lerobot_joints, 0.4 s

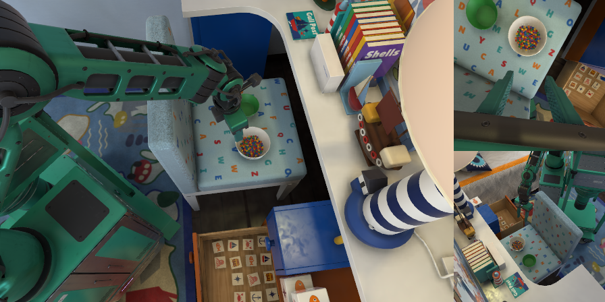R joints -76 38 -2 99 -1 34 12, 428 573 759, 3 13 -99, 89 -44 -3, 57. Camera 668 239 1544, -25 31 -92, 79 62 -1
{"j1.pos": -76.0, "j2.pos": 38.4, "j3.pos": -1.8, "j4.pos": 99.3, "j5.pos": -1.0, "j6.pos": 34.4, "j7.pos": 11.9, "grip.pos": 45}

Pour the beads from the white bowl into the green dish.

{"j1.pos": -77.9, "j2.pos": 42.5, "j3.pos": -7.4, "j4.pos": 100.7, "j5.pos": -8.1, "j6.pos": 25.4, "j7.pos": -14.8, "grip.pos": 28}
